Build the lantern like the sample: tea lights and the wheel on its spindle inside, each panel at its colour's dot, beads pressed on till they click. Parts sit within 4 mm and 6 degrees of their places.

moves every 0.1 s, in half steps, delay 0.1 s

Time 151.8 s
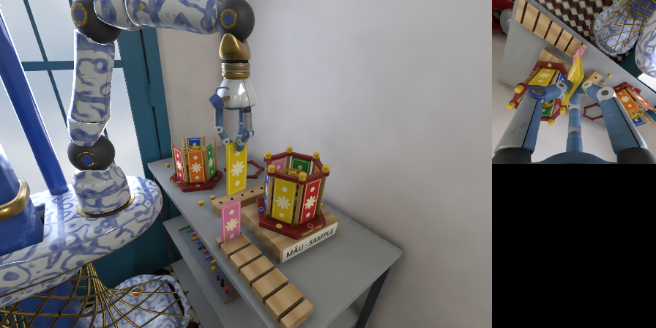C527 R495552382501600500436501577002t500488646i505505646m494505645e417489403

R470442583500486500500
R467452590500486500500
R464462592500484500500
R462470593500484500500
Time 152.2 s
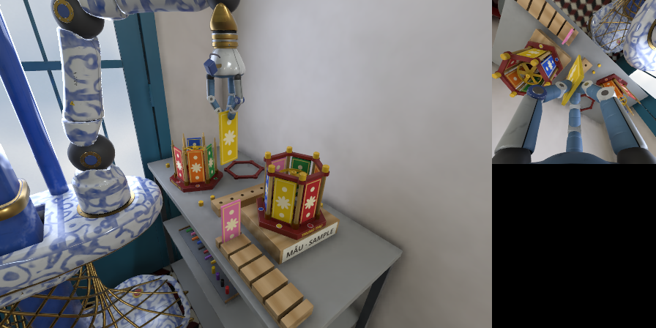C527 R488539401502600499428502570002t500488647i505505646m494505645e407487403

R461476594500484500500
R456482595501484502500i484487488
R453488598503482500500
R452494596502482499500
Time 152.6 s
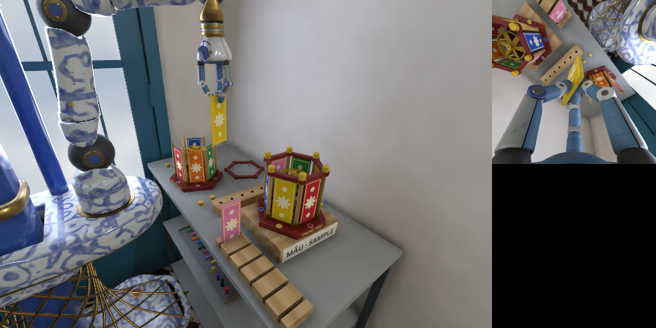C527 R479534422503600499420503560002t500488647i505505646m494505645e401486402

R451498594500484500500
R450502593500484500500
R447508590500484500500
R443514588500484500500
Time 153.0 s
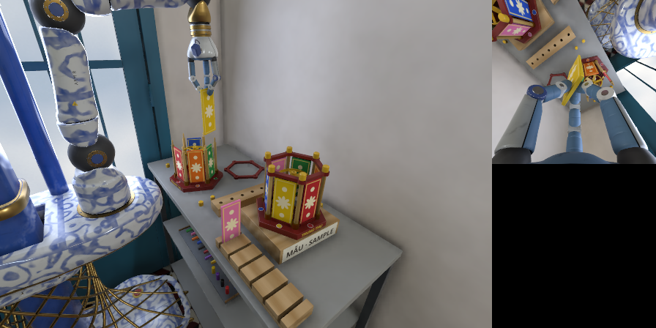C527 R467534443504600498413504549002t500488647i505504646m494505645e397486402

R441520584500484500500
R440526583503484500500
R436532578503484500500
R435540574500486500500
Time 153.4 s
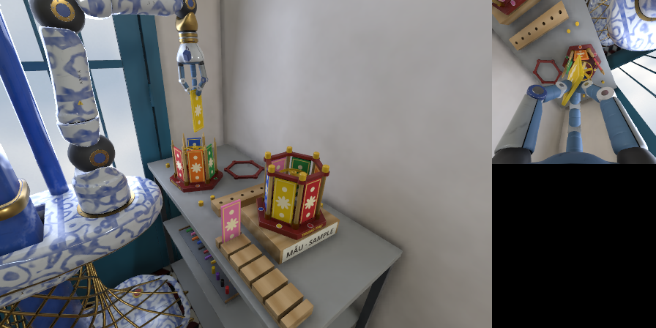C527 R454539462504600499408505538002t500488647i505504646m494505645e396486403

R435550566500488500500
R436560558500488500500
R439570548501490502500t499517490i485487488
R443578540503494500500
